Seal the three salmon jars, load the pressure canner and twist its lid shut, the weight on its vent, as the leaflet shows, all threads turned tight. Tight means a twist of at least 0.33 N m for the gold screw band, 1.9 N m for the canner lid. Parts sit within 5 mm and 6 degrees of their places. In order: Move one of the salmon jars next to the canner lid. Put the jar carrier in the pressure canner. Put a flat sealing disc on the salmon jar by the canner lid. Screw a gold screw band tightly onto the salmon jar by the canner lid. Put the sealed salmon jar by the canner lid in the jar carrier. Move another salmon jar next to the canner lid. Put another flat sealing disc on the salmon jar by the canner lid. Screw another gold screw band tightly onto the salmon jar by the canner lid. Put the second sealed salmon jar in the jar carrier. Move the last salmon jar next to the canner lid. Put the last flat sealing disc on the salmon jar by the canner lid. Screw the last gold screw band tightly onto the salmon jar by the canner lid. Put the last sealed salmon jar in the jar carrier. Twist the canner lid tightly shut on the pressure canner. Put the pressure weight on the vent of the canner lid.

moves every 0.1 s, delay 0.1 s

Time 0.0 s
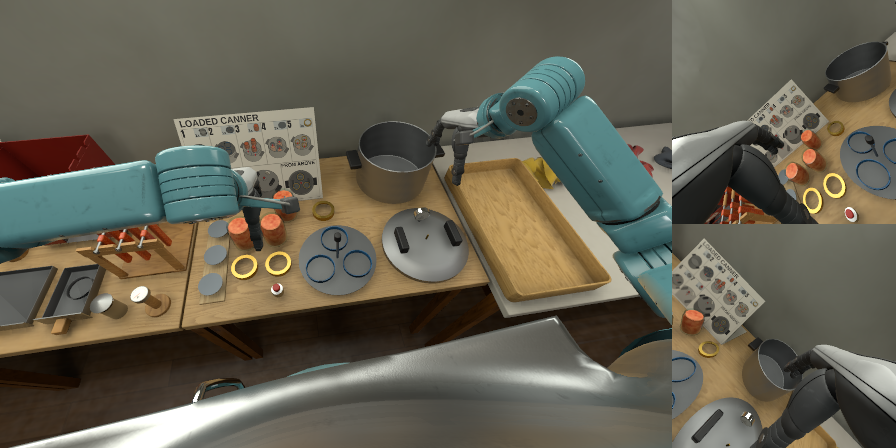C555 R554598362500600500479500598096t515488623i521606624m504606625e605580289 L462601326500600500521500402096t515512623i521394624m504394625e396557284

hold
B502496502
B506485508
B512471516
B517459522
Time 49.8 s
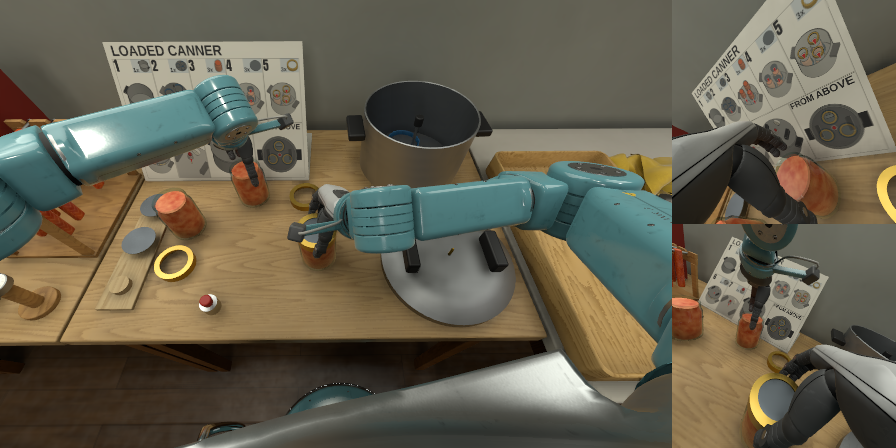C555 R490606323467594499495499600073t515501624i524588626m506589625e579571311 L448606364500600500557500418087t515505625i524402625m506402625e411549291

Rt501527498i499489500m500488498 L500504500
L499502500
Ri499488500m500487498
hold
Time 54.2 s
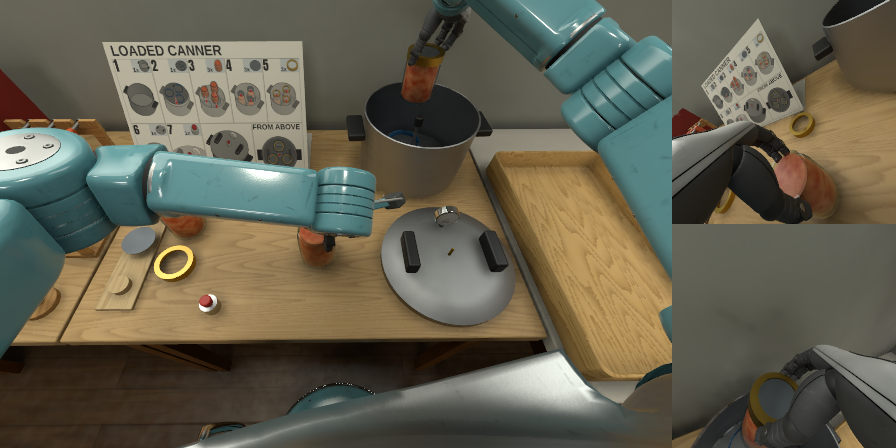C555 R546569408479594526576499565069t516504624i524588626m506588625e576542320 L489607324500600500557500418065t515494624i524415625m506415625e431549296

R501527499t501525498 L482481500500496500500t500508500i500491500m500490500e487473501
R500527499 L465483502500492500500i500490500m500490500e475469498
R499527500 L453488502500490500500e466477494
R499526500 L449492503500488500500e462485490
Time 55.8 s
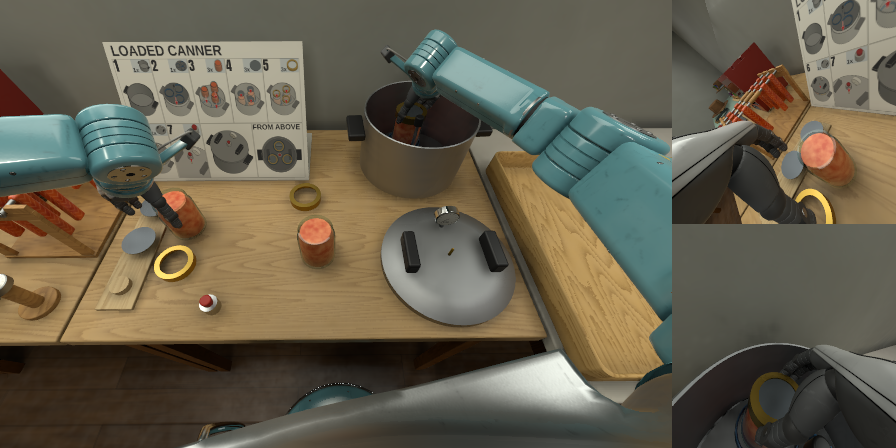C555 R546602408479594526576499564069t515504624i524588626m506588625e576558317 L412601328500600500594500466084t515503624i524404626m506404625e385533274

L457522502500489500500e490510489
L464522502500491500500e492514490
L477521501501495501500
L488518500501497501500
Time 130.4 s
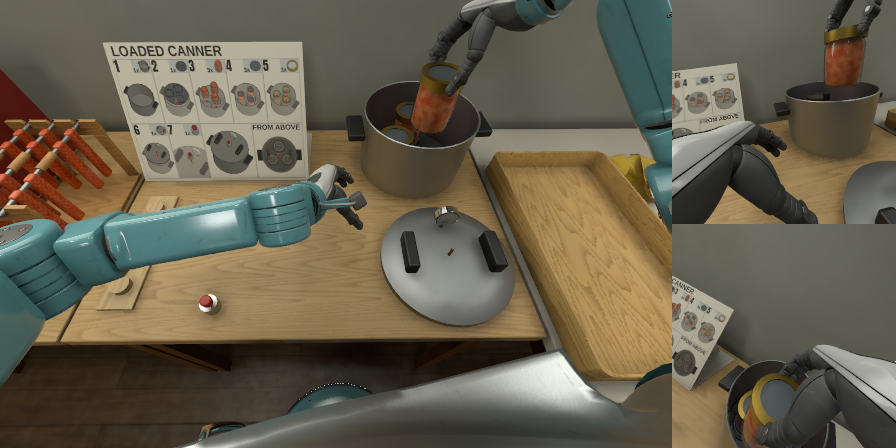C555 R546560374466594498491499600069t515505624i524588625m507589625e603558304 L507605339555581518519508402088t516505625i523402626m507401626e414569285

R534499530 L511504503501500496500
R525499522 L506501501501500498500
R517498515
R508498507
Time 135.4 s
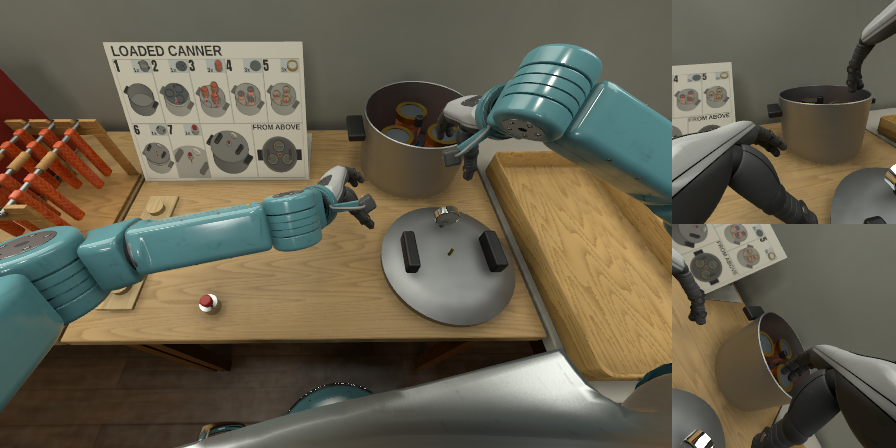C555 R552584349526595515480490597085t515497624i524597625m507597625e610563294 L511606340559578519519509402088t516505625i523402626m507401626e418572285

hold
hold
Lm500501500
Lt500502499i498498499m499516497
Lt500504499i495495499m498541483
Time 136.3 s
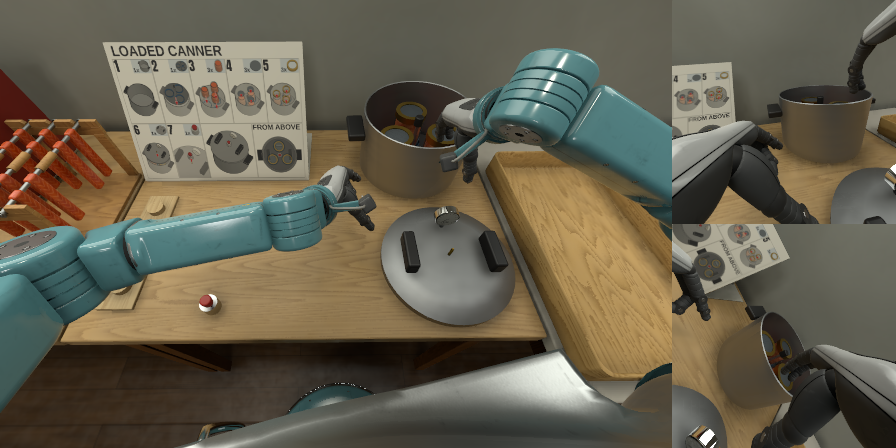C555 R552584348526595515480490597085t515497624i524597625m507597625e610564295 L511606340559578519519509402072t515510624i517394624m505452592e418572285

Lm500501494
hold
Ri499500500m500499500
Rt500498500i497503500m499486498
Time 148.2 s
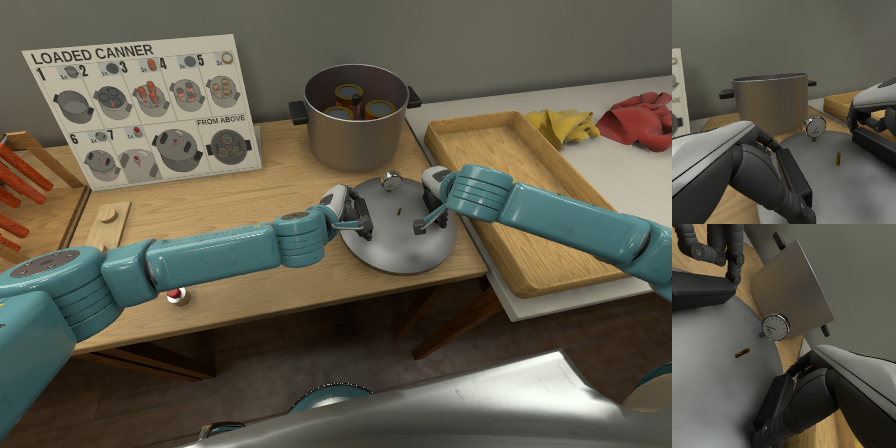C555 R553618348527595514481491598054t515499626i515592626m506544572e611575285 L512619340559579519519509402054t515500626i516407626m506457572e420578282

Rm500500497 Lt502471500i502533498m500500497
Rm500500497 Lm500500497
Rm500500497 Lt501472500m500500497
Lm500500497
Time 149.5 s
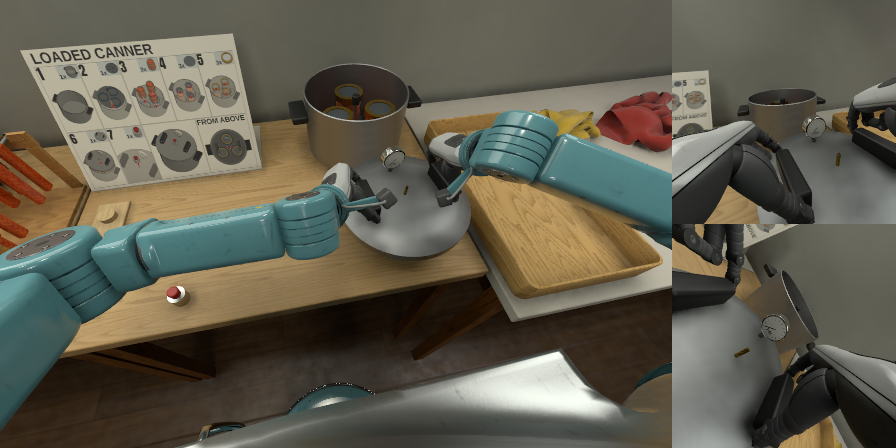C556 R552598350525595517467492594052t516501626i516591626m507545563e614566288 L513598337556579527533509406051t514498626i515409626m506455563e422573286

R496454508500491500500 L502454494500491500500e518482512
R493456514500489501500 L500456498500489500500e519481512
R488460522500487501500 L497460504500487500500e520481511
R481468532500485500500 L493468513500485500500e517478510
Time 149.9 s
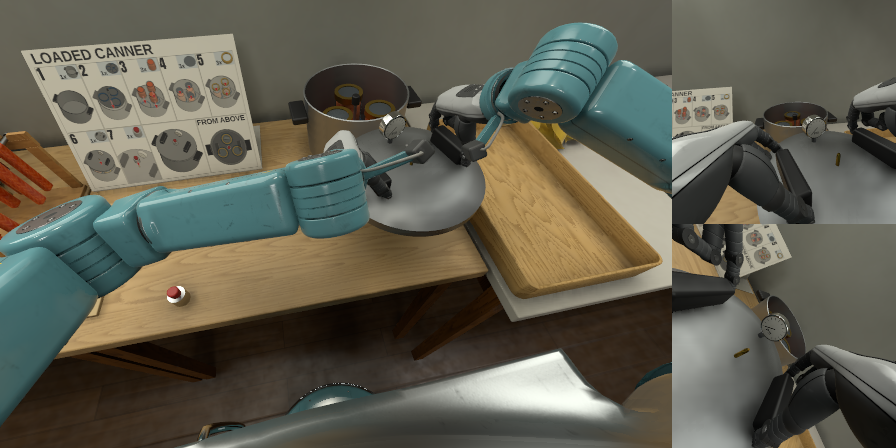C555 R550580356522595521453492588052t516501626i516591626m507545563e613559293 L513580336551579535547508412051t515498626i515408626m506455563e429566291

R476477539500484500500 L490478520501485501500e511472510
R473487544500484501500 L487488525501485501500e505469509
R472494545501485501500 L486495527500485500500e504470508
R471498544501486500500 L486498529500485500500e505472506
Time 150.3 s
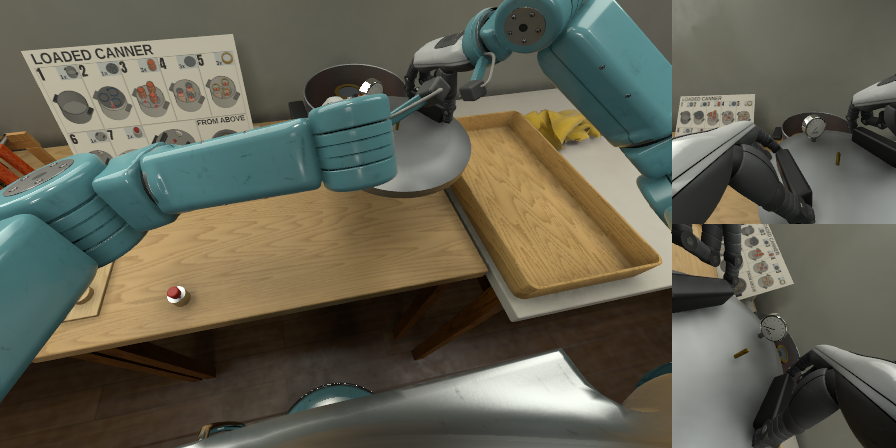C556 R539572373516596525434492575052t516501626i516591626m507545563e603558304 L508573345542579546566509425052t515498626i515409626m506455563e434556295

R471499544501486500500 L487498529501486500500e507473505
R471498542501486500500 L488497528501487500500e510473504
R474498537501488500500 L489498526500488500500e511482502
R480498528501491500500 L491498520500491500500e509493500
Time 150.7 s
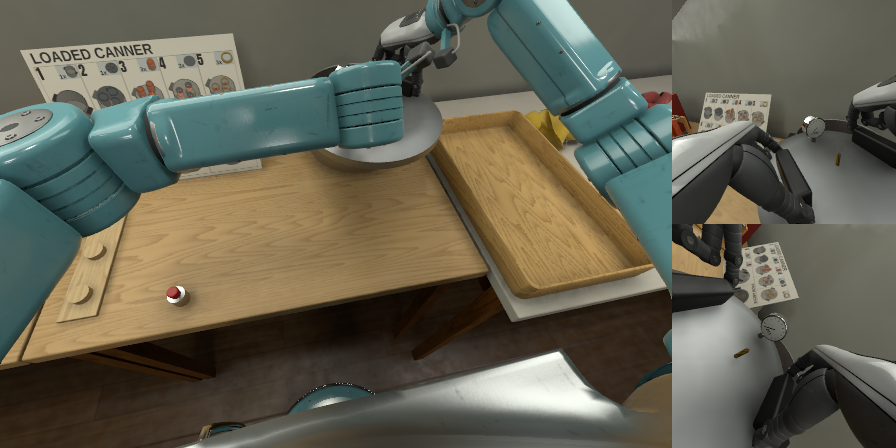C556 R527572391511595528420492560052t516501626i516591626m507545563e587556314 L502572358531579553580508441051t515498626i515408626m506455563e438544297

R486499518501494500500 L494499512500494500500e508498500
R493499508500497500500 L497498505
hold
hold
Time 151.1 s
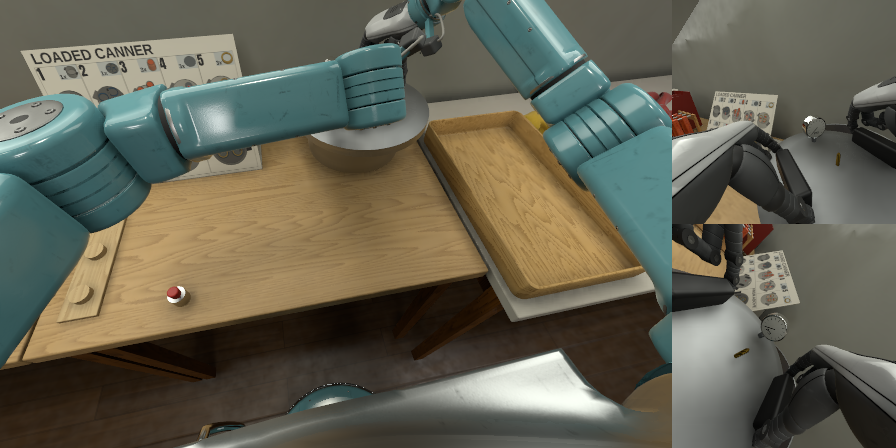C556 R522572399509595529416492553052t516501626i516591626m507545563e576553318 L500572363527579555584508447051t515498626i515408626m506455563e441542297

R500498499501500501500
B505499500
R500498499500500500500 B517495501
B531491502
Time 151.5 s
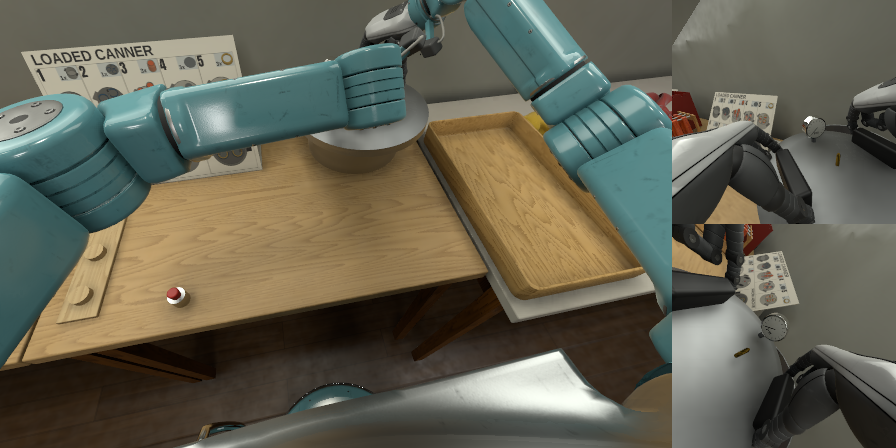C555 R522572399508595530416491553052t516501626i516591626m507545563e577553318 L500572364527579556584508447051t515498626i515408626m506455563e441542297

B543488503
B549486503
L500499499 B550486503
B544487503
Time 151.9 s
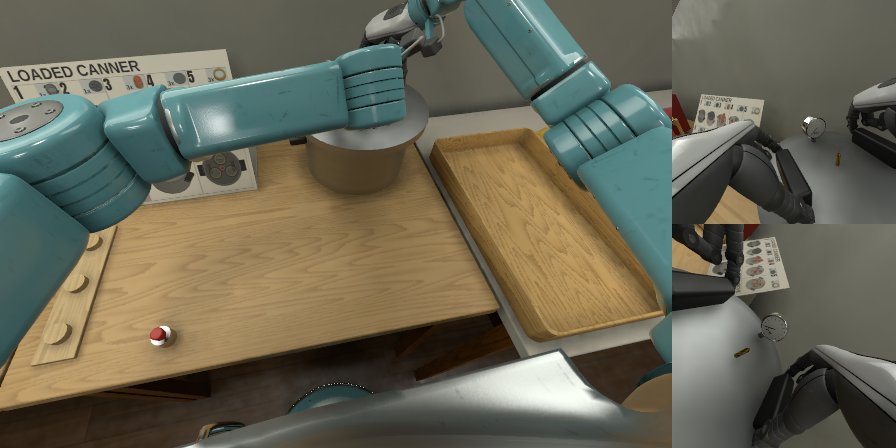C556 R522572398509595529416492553052t516501626i516591626m507545563e577553315 L500573363527579555584508447051t515498626i515408626m506455563e441542294

B533490503
B518495501
hold
hold
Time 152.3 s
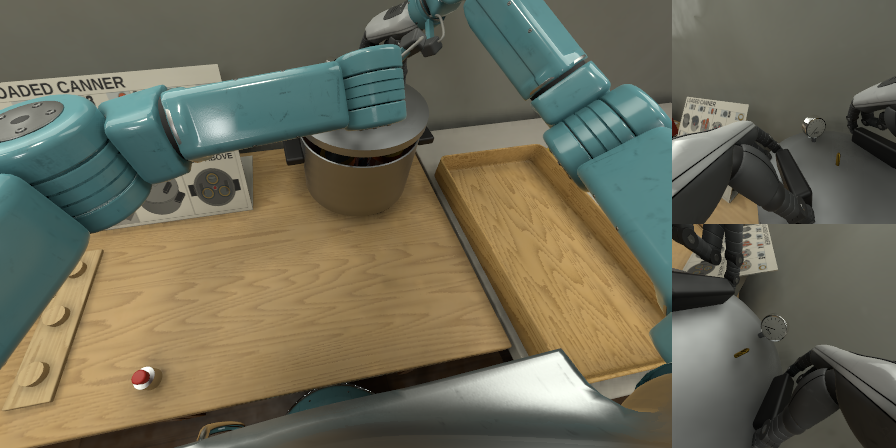C556 R522573398509595529416492553052t516501626i516591626m507545563e576553317 L500573363527579555584508447051t515498626i515408626m506455563e441542296

hold
Lt500472500
hold
hold
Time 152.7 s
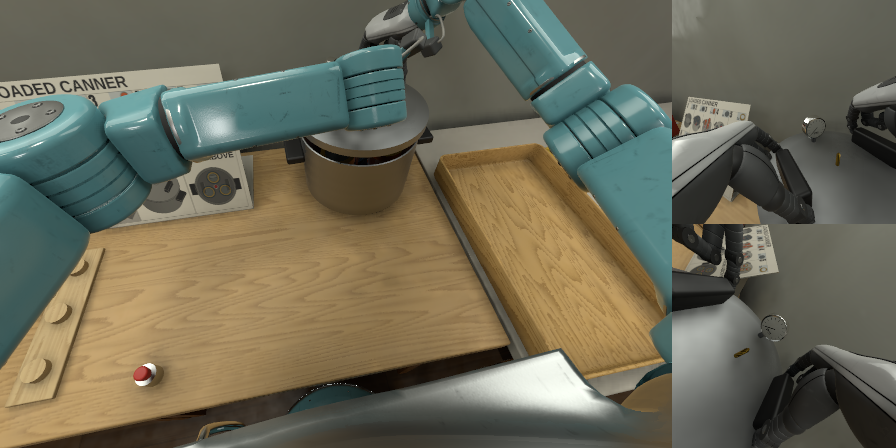C556 R522573398509595529416492553052t516501626i516591626m507545563e577553318 L500573363527579555584508447051t515498626i515408626m506455563e441542297

hold
R499504497 L499504497
R498510496 L499510496500500500500
R498511496 L499512496
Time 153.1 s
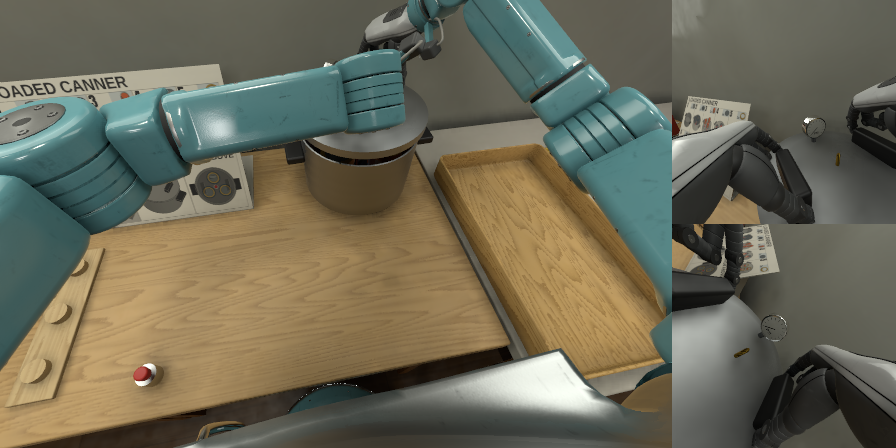C556 R522574398509595529416492553052t516501626i516591626m507545563e577553318 L500574363527579555584508447051t514498626i515408626m506455563e441543297

R499508498 L499509497
R500507499 L500508498
R500506499 L500507499
R500506499 L500507499
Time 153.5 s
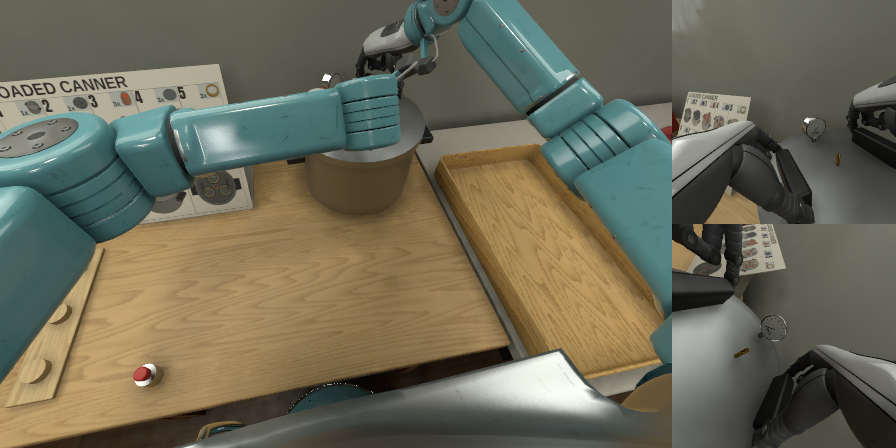C556 R522579397509595529416491553052t516501626i516591626m507545563e578556317 L500579362527579555585508447051t514498626i515408626m506455563e440546297

R500506499 L500506499
L500503499
hold
hold
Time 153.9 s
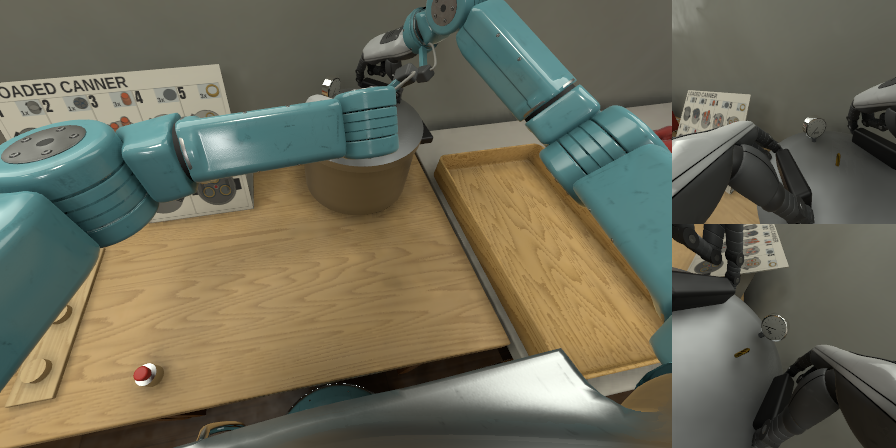C555 R522581398508595530416491553052t516501626i516591626m507545563e578558317 L500581362527578556585509447051t514498626i515408626m506455563e441548297

R502503498500505500500 L497503501500505500500
R505506496500510500500 L493506504500511500500
R507508494499513499500 L490509507499515500500e472501499
R508509493499515499500 L490510509499516500500e472500498
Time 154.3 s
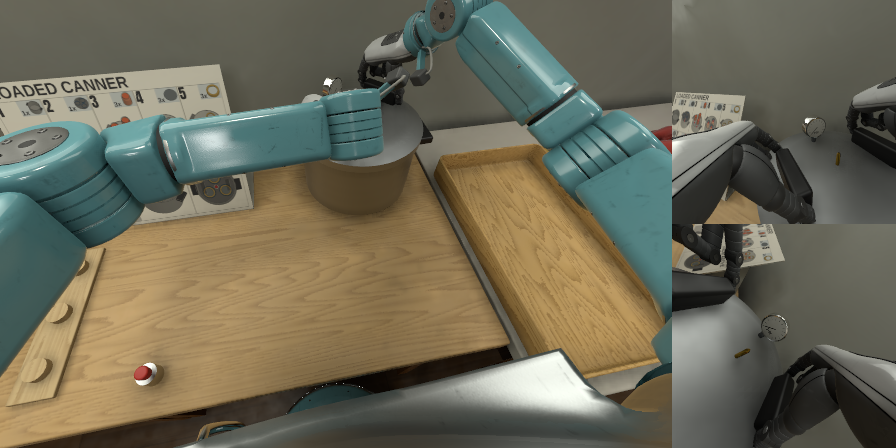C555 R523581397511595530421490560052t514501626i515591626m507545563e579559316 L498581364532578554579509440051t516498626i516408626m506455563e437548297

R508510493499517500500 L490511510499517500500e471502496
R508511492498517500500 L490511511498517500500e472503495
R508511492498516499500t505528500 L491512511498517500500t497472500e475503495
R508512491499516499500 L492512512498517500500e478503494
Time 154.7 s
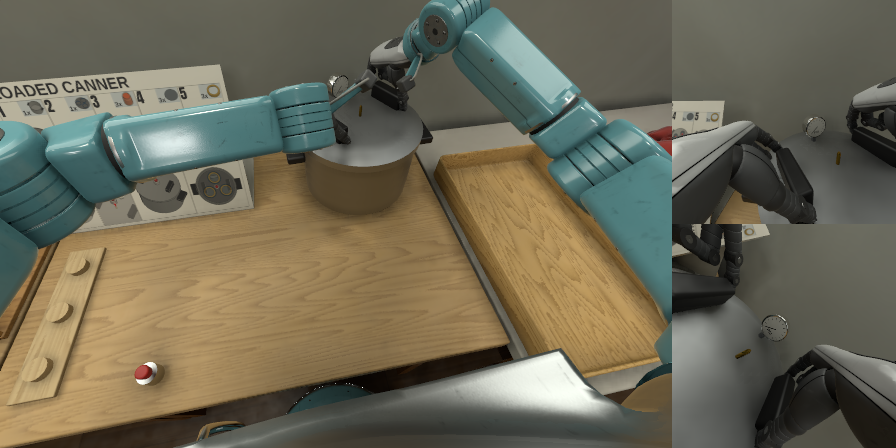C555 R526581394517595526438490577052t513502626i515592626m507545563e582561315 L494582367543578545563509423051t517498626i516409626m506455563e425547296

R507513491499517499500 L493513513498517500500t499471499i501531498e481502494
R507513490498517499500 L493514513499517500500e484502495
R506514490498516500500 L494515514498517500500e487502496
R506514489498516500500 L495515514498517500500e491501497
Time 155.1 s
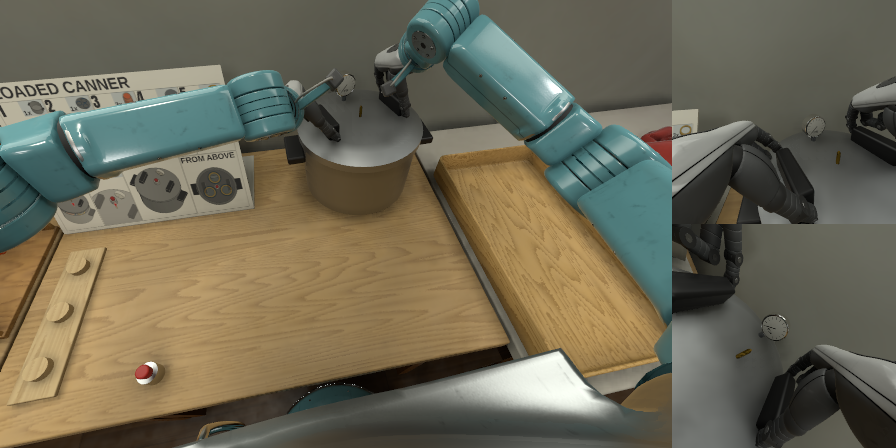C555 R529582390522595521458490590051t512504626i515593626m507545563e582562315 L492582372553578534543510410051t519499626i516409626m506455563e417546294

R505515489498517499500t504527500 L496515515498517500500e495500498
R505515489498517499500 L497515515498517500500e499499500
R504514490498514499500 L498514513498515501500e503499502
R504514491498511499500 L499513511498511501500e505499502
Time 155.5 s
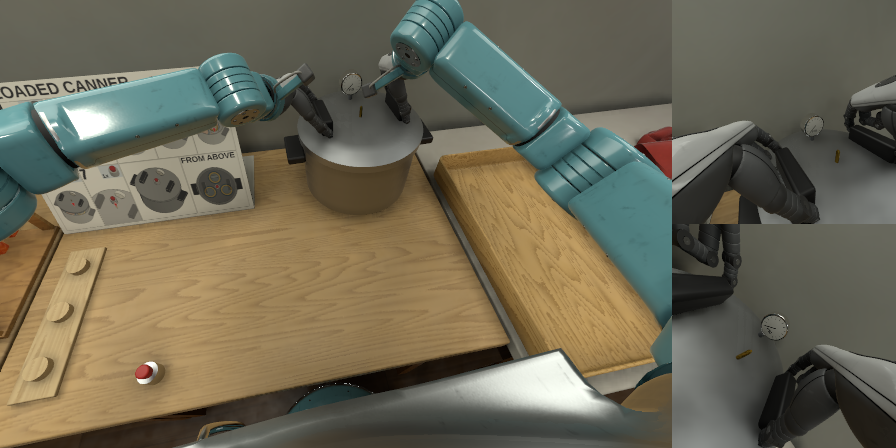C555 R530582386526595516479489597050t510505626i515595625m507545563e580563315 L490583376559578520521509403052t520500626i516410626m506455563e414544293

L500513508499507501500e505501502
Le503503501
R503514497497501499500
hold
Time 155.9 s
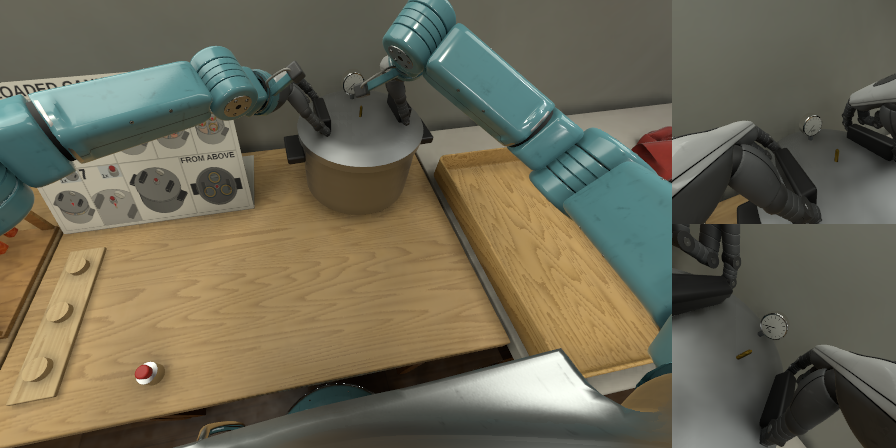C555 R530582384527595514486489598049t509507626i516596625m507545563e578564316 L490583378560578516513510401053t522501625i515412626m506455563e414543293

hold
R503507500498497499500 L501506500498497501500
R502502502498494499500 L501500497498493501500
R502501502498495500500 L502500497t497469501i502528498
R502501501499498500500t502526499i502467499 L501500499499498500500
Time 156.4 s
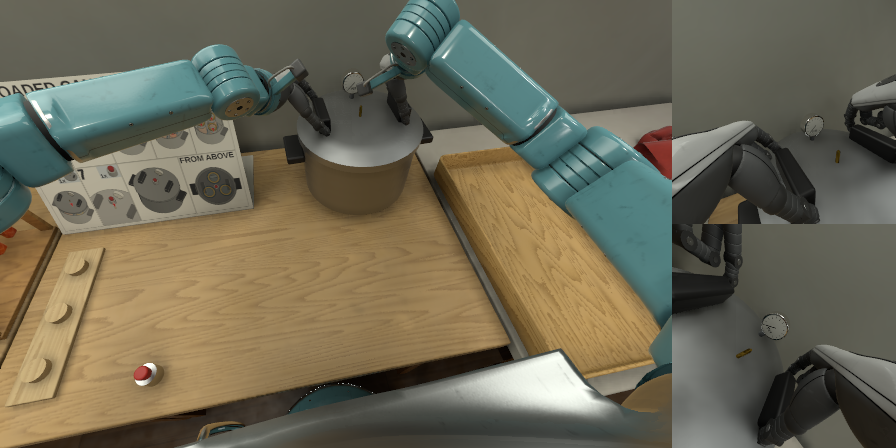C555 R530582384527595514482490598050t513505627i516595625m507545563e578563315 L490582376559579518518509402052t519500626i516411626m506455563e414542293

Rt500528499 L501501499t502471500
hold
R501502499t498529499i501469499 L501501500501500500500
Lt503472500i501530498
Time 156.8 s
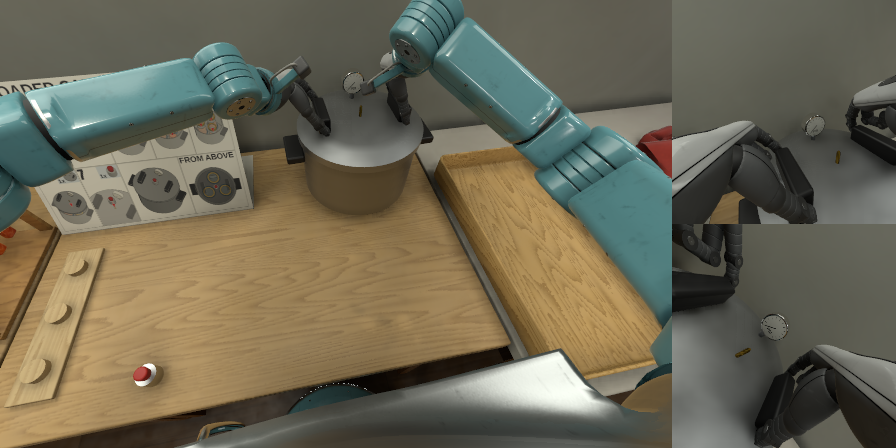C555 R531581384527595515480491598051t514504626i516593626m507545563e579563315 L490582376559579518520507402051t517499626i516409626m506455563e414542292

hold
R501498500500500500500 L500498500500500500500
Lt504472500i501531498
Rt497528499i502469499
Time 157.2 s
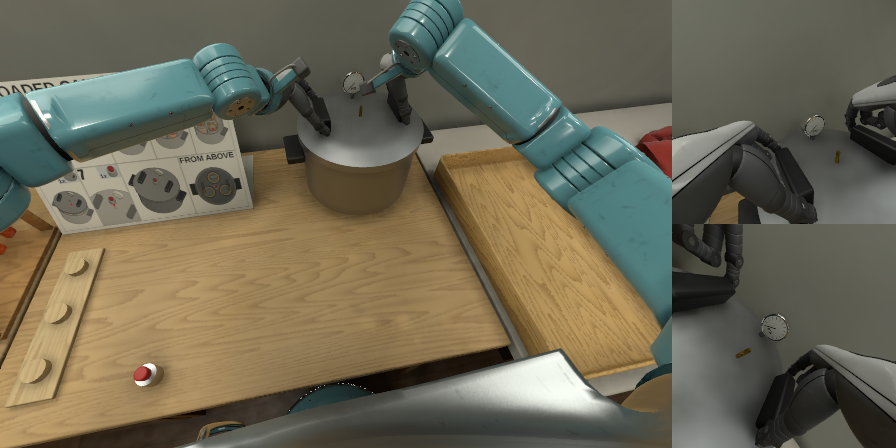C555 R531581384527595515480491598051t513504626i515593626m507545563e579563315 L490582376559579517519508402052t518499626i516410626m506455563e414542292

hold
R500498499 L500498499500500500500
R500498499500500500500 Lt506472500
hold
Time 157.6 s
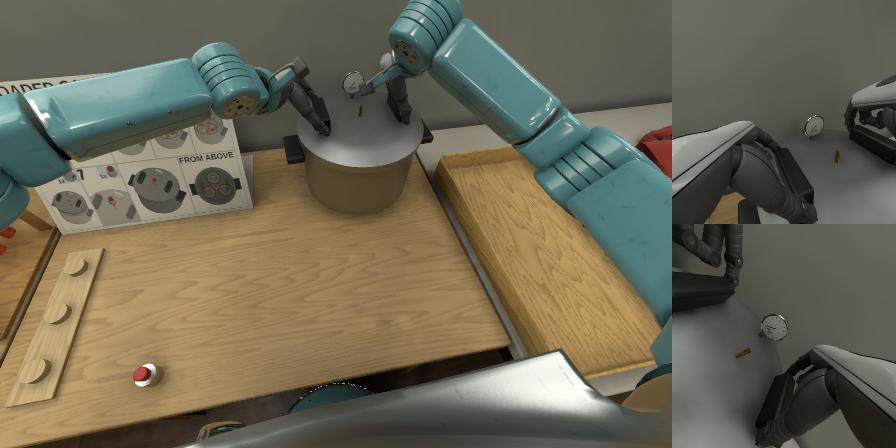C556 R530581384527595515481490598051t513504626i516593626m507545563e579563314 L490582376559579517518508402052t518499626i515410626m506455563e413542292

Rt496529499i502469499
R501500499t497520500i502478501 L500500499t504480501i501522500
R501502499499499500500t499506501i500494501 L501501499500498500500t501494501i500506501
R502503499498498500500t500499500i500501500 L501501499500497500500t500501500i500499500
Rt500499500i500501500 Lt500501500i500499500
